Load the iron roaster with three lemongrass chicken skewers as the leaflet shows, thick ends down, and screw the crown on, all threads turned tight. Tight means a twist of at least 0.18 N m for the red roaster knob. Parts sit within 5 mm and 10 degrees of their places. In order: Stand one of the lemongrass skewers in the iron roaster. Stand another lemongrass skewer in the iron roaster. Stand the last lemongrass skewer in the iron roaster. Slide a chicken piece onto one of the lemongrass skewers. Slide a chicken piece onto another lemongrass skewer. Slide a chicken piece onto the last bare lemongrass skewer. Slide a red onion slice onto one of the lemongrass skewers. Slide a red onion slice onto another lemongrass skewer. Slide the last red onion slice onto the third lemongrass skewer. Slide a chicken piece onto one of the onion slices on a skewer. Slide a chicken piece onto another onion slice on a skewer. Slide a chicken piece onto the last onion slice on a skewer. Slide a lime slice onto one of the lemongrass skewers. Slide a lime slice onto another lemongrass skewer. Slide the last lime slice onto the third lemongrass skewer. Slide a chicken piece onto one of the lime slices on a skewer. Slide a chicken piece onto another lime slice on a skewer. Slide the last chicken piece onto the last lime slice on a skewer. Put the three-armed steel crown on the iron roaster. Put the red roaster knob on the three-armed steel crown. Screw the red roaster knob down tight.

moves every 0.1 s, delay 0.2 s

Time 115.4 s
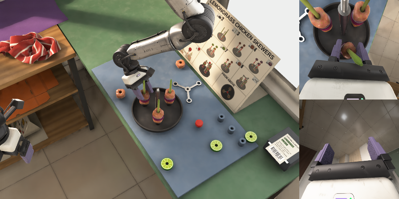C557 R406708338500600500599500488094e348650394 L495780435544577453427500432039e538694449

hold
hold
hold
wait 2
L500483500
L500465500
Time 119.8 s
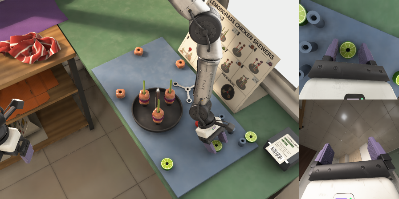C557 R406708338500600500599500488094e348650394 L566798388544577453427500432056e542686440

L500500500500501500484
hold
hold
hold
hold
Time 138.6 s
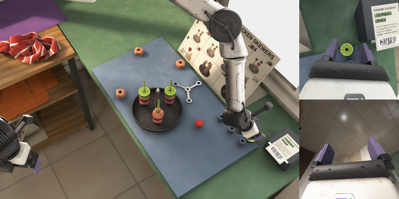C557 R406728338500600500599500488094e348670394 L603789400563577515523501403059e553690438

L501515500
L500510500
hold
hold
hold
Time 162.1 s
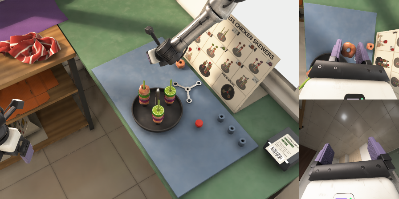C557 R406708338500600500599500488094e348650394 L505757468467577555586500552039e565655458

L520482450500481500500
L521488450500482500500
L518494459500485500500
L512498470499489500500
L506501485500494500500
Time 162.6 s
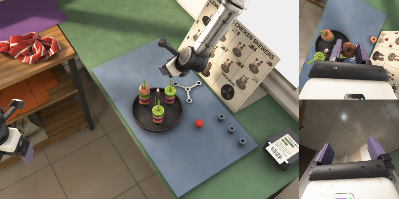C557 R406708338500600500599500488094e348650394 L515749445452577543566500575039e568644456

L502501495500498500500
hold
hold
hold
L500507500
L500514499
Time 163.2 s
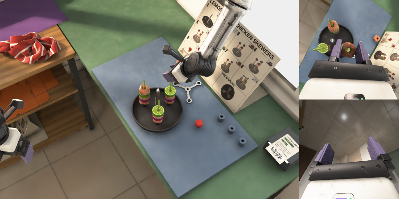C557 R406708338500600500599500488094e348650394 L517749440449577539560500580039e568644455

L500518500
L500519500
L500525500
L499531500
L499531501
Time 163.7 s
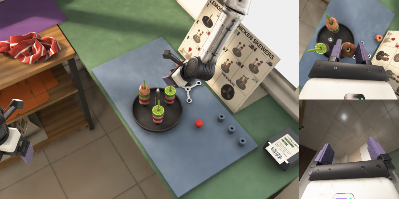C557 R406708338500600500599500488094e348650394 L518757440449577539560500580039e566652455

L500526500
L501518500
L501512500
L500506500
hold
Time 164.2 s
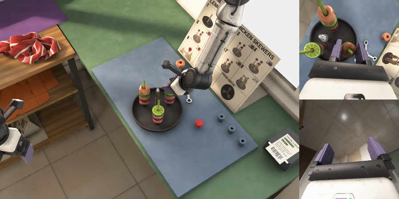C557 R406708338500600500599500488094e348650394 L517770440449577539560500580039e562663455

hold
hold
L500500500500500500517
hold
hold
hold
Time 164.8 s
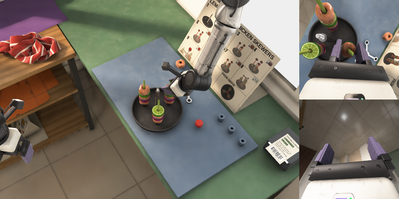C557 R406708338500600500599500488094e348650394 L517771440449577539560500580042e561664455

hold
hold
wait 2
L501486501500505500500
L500472505500510500500
L498467516500514500500
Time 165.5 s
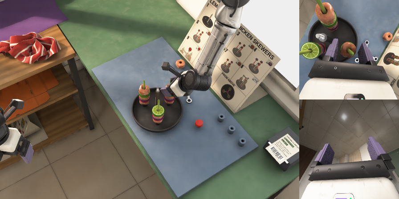C557 R406708338500600500599500488094e348650394 L517770440449577539561500579056e561664455

L494473530500516500500
L492485544500517500500
L493496550501517500500
L498507552501518501500
L505515550500518501500
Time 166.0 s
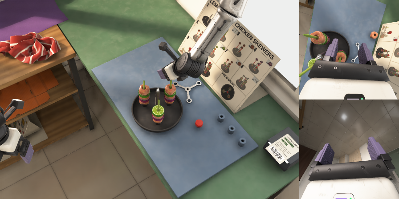C557 R406708338500600500599500488094e348650394 L515758454462577551580500560056e566652456

L515523545500518500500
L522528540500517500500e494518504
L525531536500516500500
L526532535500516499500
L526532535500516499500
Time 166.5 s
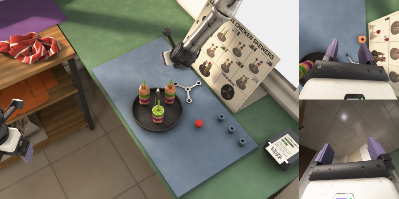C557 R406708338500600500599500488094e348650394 L522770479480577561595501530056e563660460

L525530533500516500500
L521524526500513500500
L515517518500509499500
L508509509
L503503503500502500500
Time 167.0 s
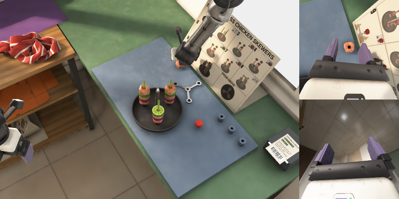C557 R406708338500600500599500488094e348650394 L532783494495576564600500507056e560669463

L501500500
L500500499500500500500
hold
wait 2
L499511499
L499522497
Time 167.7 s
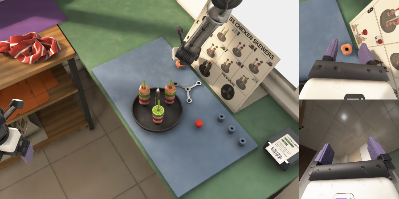C557 R406708338500600500599500488094e348650394 L534785495497577564600500505056e559671464

L498526497
L500522499
L501517500
L500512500
L500507499
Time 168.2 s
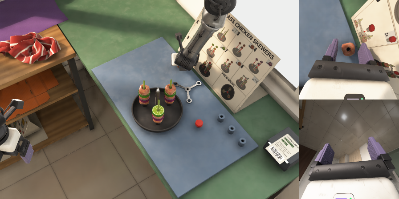C557 R406708338500600500599500488094e348650394 L533795494497576564600500505056e553680465

hold
L500500500
hold
L500500500500500500478
L500500500
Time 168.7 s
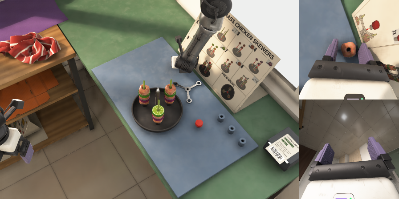C557 R406708338500600500599500488094e348650394 L533797494497577564600500505056e552682465

hold
hold
hold
hold
hold
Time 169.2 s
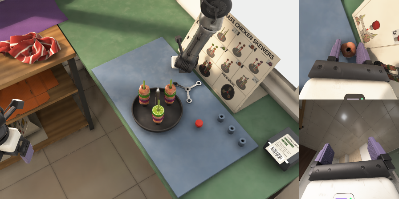C557 R406708338500600500599500488094e348650394 L533797494497577564600500505040e552682465

hold
L499485497500498500492
L497471491500496500500
L494463479500492500500
L488463469500487500500
L484463463500484500504
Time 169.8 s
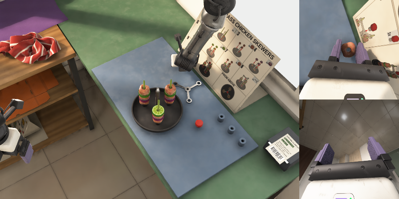C557 R406708338500600500599500488094e348650394 L532790492495577564600500509039e557674464

L485464461500483500500
L485464461500482501500
L484464461500482501500
L484464461501483500500
L484464460501483500500
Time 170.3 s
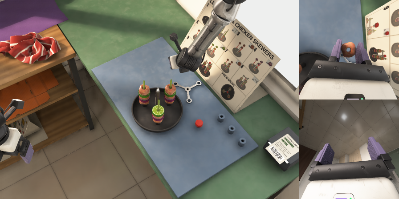C557 R406708338500600500599500488094e348650394 L526773475479577560594500533039e563661460

L484464460500483501500
L485465460500483501500
L484471458500486501500
L483478455500489500500
L482488451500494500500
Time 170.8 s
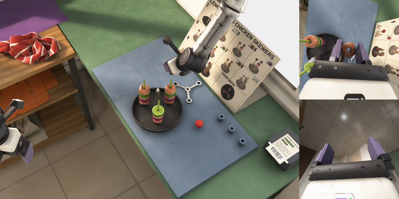C557 R406708338500600500599500488094e348650394 L518752452460577550578500562039e567646456

L482497450
L481502450
L482502452e488525482
L487501461
L491500472
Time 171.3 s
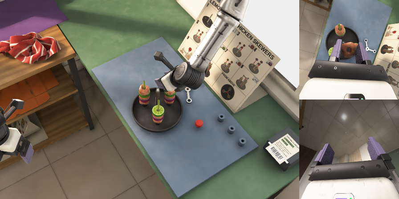C557 R406708338500600500599500488094e348650394 L509749427456576548574500568039e563656449

L495501487
L498501495
hold
hold
hold
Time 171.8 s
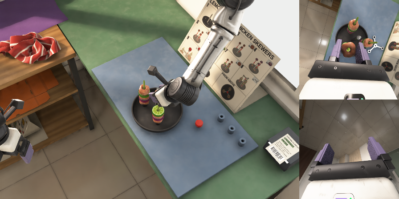C557 R406708338500600500599500488094e348650394 L506749417457577547574500568039e561660446

L500508500
L500518500
L500526501
L500529501
L500534500
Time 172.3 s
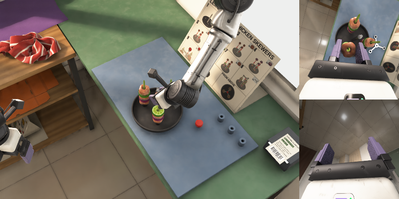C557 R406708338500600500599500488094e348650394 L506755417456576548574500568039e559664445

L500536500
L500529501
L501518500
L501508500
L500503500
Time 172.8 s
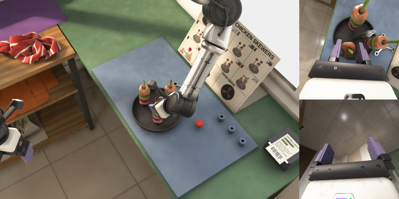C557 R406708338500600500599500488094e348650394 L506769417456576548574500568039e553674444

hold
hold
L500500500500500500517
hold
hold
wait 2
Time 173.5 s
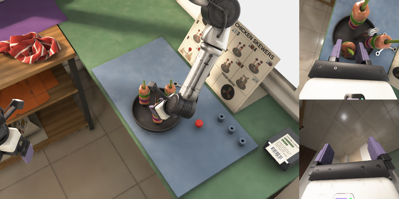C557 R406708338500600500599500488094e348650394 L506771417457577547574500568041e552675444

hold
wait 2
L500483500
L501465500499500500500
L504452499497503498500
L507452502495507496500
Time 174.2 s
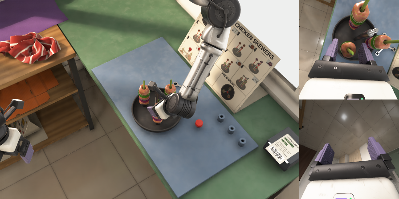C557 R406708338500600500599500488094e348650394 L505766417457577547574500568056e555671445

L521466510492511494500
L538484519490513493500
L550496526489513492500
L552501527489513493500
L549505527488514494500
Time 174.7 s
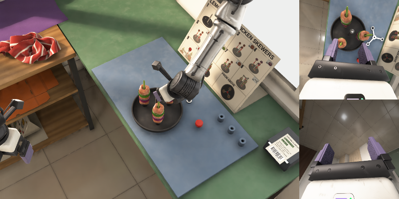C557 R406708338500600500599500488094e348650394 L517750422472586542584500555056e565651450

L545511527488514494500
L536520526487514495500
L526529525487514495500
L515538524487514496500
L506546522487513497500
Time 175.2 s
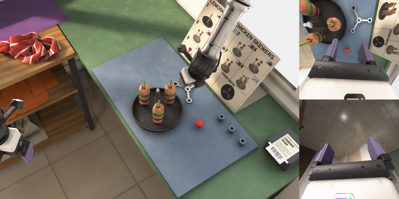C557 R406708338500600500599500488094e348650394 L539756436490596527594500533056e568641456

L500551521486513497500
L497550520487513498500
L497541517489511499500
L498530511492507499500
L499515506496504499500
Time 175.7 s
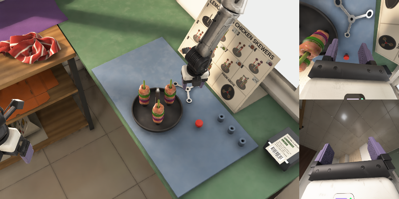C557 R406708338500600500599500488094e348650394 L541778447499600507599500512056e565655459

hold
hold
hold
hold
L500513499500500500474e495511497
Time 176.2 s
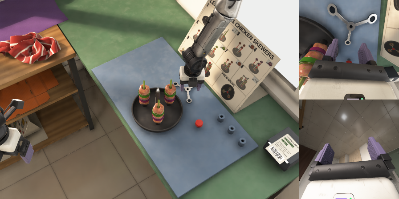C557 R406708338500600500599500488094e348650394 L540786450500600500600500504056e563662463

L501526499e489523497
L499532499
L499528500
L500521500
L501514500
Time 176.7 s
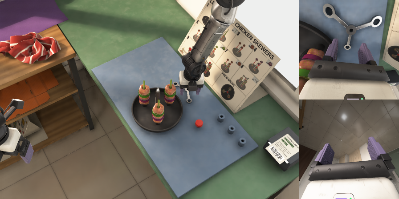C557 R406708338500600500599500488094e348650394 L540796450500600500600500504049e558672462

L501507500
hold
hold
L500500500500500500470
hold
hold
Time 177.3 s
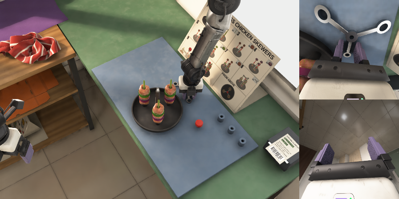C557 R406708338500600500599500488094e348650394 L541801450500600500600500504030e556675462

hold
hold
hold
hold
hold
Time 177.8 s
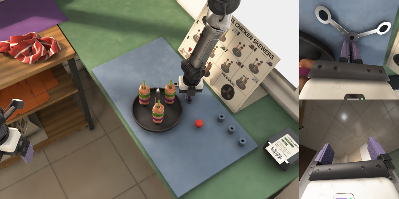C557 R406708338500600500599500488094e348650394 L541801450500600500600500504007e556675462

L500484500
L499468500
L500454499
L497448497
L494445495
L491446493
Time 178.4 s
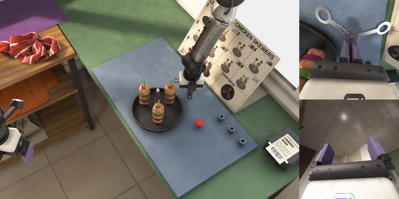C557 R406708338500600500599500488094e348650394 L540790449500600500600500504007e561666463

L488447491
L485449489
L479454484
L472462478
L464474472
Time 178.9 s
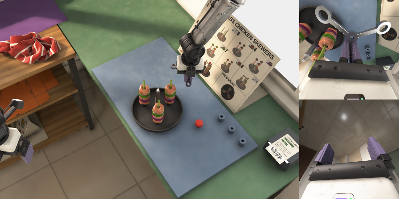C557 R406708338500600500599500488094e348650394 L535762445500600500600500504007e568642459

L459485469
L457494467
L458499468
L466501473
L475501481
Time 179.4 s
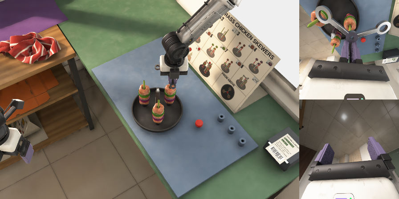C557 R406708338500600500599500488094e348650394 L515750429500600500600500504007e567648456

L488500491
L496500497
hold
hold
hold
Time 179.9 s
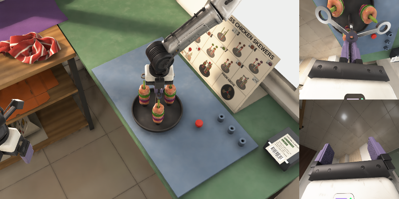C557 R406708338500600500599500488094e348650394 L507750422500600500600500504007e564655454

L501508500
L501515500
L500516501e496510498
L500512501
L500509499
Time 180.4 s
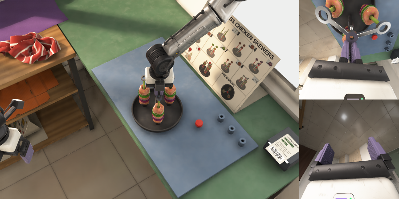C557 R406708338500600500599500488094e348650394 L507755423500600500600500504007e563658454

L500509500
L500508500
L500506500
L500503500
L500501500
